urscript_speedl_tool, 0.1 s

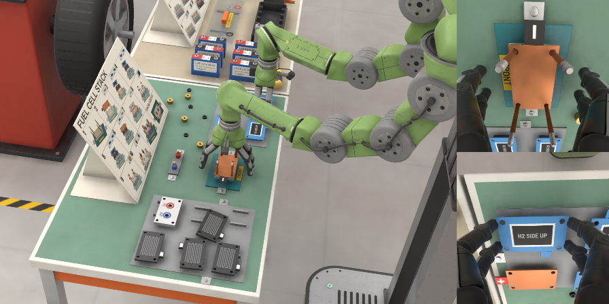R 177 1275 1646, 0 100 0, -16 0 -99, 92, tips 18 -54 147, 18 54 147, -18 54 147, -18 -54 147. L 58 1271 1339, -1 100 0, -99 -1 16, 126, tips 19 70 147, 18 -71 147, -18 -72 147, -18 72 147. Base. Camera 1296, 3 67 74, 100 -5 0

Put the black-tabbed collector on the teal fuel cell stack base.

speedl(in_tool([0.000, 0.000, 0.000, 0.00, 0.00, 0.00]), a=5) # right
rq_move(99) # right
set_thumb([0.000, 0.000, 0.000]) # right
set_index([0.000, 0.000, 0.000]) # right
set_middle([0.000, 0.000, 0.000]) # right
set_ring([0.000, 0.000, 0.000]) # right
speedl(in_tool([0.000, 0.000, 0.000, 0.00, 0.00, 0.00]), a=5) # left
rq_move(0) # left
set_thumb([0.000, 0.000, 0.000]) # left
set_index([0.000, 0.000, 0.000]) # left
set_middle([0.000, 0.000, 0.000]) # left
set_ring([0.000, 0.000, 0.000]) # left
set_base([0.000, 0.000, 0.00])
